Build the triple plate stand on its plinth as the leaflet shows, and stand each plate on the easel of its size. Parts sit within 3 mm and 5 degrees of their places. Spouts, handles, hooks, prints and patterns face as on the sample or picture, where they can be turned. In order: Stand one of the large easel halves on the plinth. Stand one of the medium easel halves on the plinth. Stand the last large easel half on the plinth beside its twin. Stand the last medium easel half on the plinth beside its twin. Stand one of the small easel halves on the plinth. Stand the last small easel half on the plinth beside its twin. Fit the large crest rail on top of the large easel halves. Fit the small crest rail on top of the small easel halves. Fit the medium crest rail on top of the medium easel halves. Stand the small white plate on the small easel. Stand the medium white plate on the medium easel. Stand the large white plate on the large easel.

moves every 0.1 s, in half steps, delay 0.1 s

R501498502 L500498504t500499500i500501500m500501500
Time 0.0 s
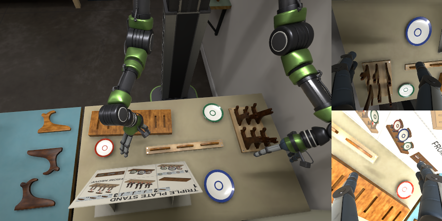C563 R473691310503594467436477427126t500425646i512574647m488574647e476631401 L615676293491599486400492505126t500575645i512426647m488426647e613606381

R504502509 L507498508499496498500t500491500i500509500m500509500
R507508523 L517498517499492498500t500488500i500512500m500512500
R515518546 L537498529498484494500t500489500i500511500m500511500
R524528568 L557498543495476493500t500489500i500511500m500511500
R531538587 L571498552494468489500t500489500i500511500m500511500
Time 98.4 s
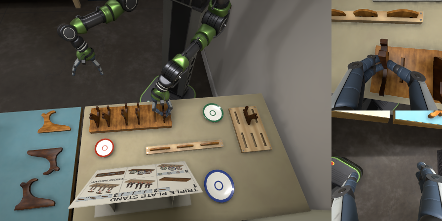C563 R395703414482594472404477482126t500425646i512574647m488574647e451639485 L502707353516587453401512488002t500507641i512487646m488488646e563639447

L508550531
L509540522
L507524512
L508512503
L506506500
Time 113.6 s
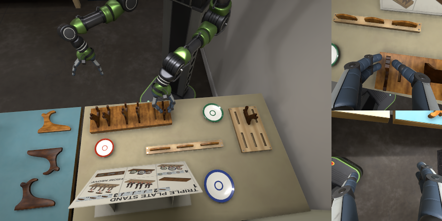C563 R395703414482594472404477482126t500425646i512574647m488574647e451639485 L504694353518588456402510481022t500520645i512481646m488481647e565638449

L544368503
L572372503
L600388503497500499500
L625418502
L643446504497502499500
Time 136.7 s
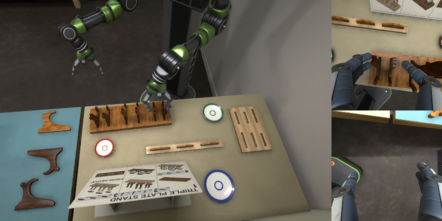C563 R395703414482594472404477482126t500425646i512574647m488574647e451639485 L496688351511590457401504484068t500543646i512458647m488457646e562639446

L507496502
L507502502
L505514502
L503526501
L501538502
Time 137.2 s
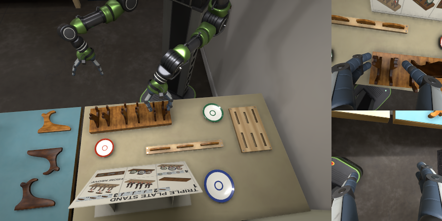C563 R395703414482594472404477482126t500425646i512574647m488574647e451639485 L497688351509590457401503484068t500543646i512458647m488458647e563639446

L501540502
L501538502
L501528502
hold
hold
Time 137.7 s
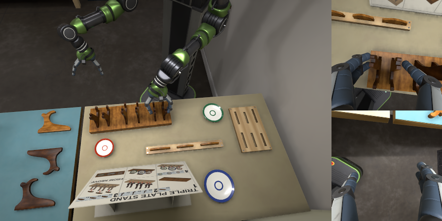C563 R395703414482594472404477482126t500425646i512574647m488574647e451639485 L498696352509590457401503484069t500543646i512457647m488457647e563639446

hold
Li500501500
hold
Lt500496500m500504500
Lt500495500i500500499m500505500
Lt500495500i500499500
Lt500499500i500501500m500501500
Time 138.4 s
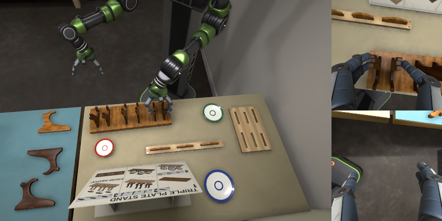C563 R395703414482594472404477482126t500425646i512574647m488574647e451639485 L497697352509590457401503484065t500540646i512458647m488459647e563639446

Lt500493499i500507500m500507499
Lt500482496i500516498m500515497
Lt500473492i500523496m500523495
Lt500503501i500501501m500501501
Lt500513503m500493502
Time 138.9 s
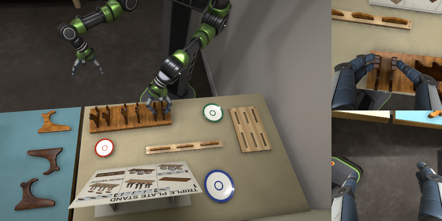C563 R395703414482594472404477482126t500425646i512574647m488574647e451639485 L497697352509590457401503484037t500525643i512471645m488471645e563639446

Lt500516503i500490502m500490502
L503500501t500507501i500496500m500495500
Lt500501500m500499500
Lt500498500
hold
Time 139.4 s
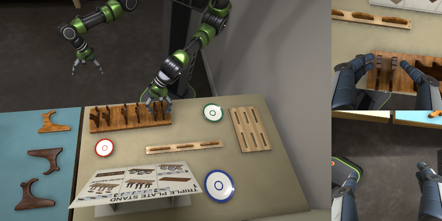C563 R395703414482594472404477482126t500425646i512574647m488574647e451639485 L498697352509590457401503484057t500538646i512465647m488464647e563639446

hold
Lt500499500
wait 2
L501482502
L500464500
L493450498
L483450496500502500500
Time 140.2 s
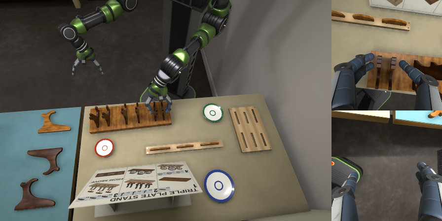C563 R395703414482594472404477482126t500425646i512574647m488574647e451639485 L497694351509590457401503484055t500537646i512465646m488464647e563639446

L464464490
L452480486
L455502487
L467514491
L483526496
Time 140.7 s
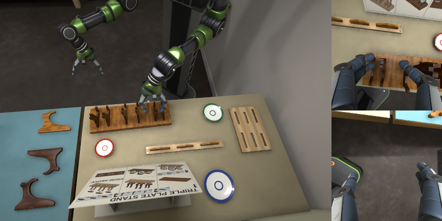C563 R395703414482594472404477482126t500425646i512574647m488574647e451639485 L490689349509590457401503485055t500537646i512465646m488464647e559639442

L494526500
L496522501
L494512500
L489504500
L489500500
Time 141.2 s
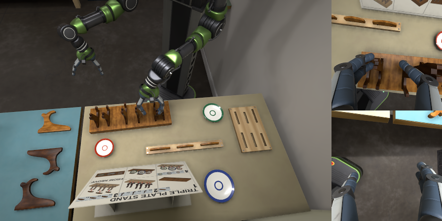C563 R395703414482594472404477482126t500425646i512574647m488574647e451639485 L488693349509590457401503485055t500537646i512465646m488464647e558639440

L491500499
Lm500502500
hold
Li500501500
Lm500503499
hold
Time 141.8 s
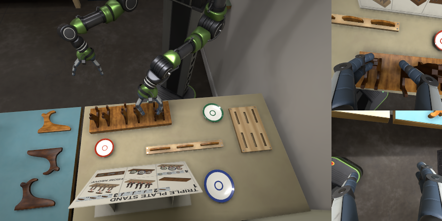C563 R395703414482594472404477482126t500425646i512574647m488574647e451639485 L486693348509590457401503485056t500536646i512464646m488463647e557640439

Lm500503500
Lm500503500
Lm500502500
hold
L501498502500500504500
L503496501498500511500
L503494501498500516500
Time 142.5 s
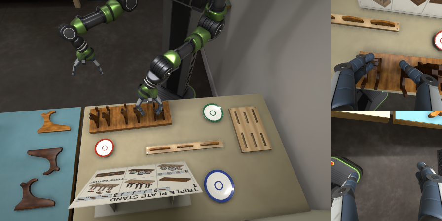C563 R395703414482594472404477482126t500425646i512574647m488574647e451639485 L486693348509590457401503485055t500536646i512465647m488465646e557640439

L503492503497500520500
L503492501498500518500
hold
hold
hold
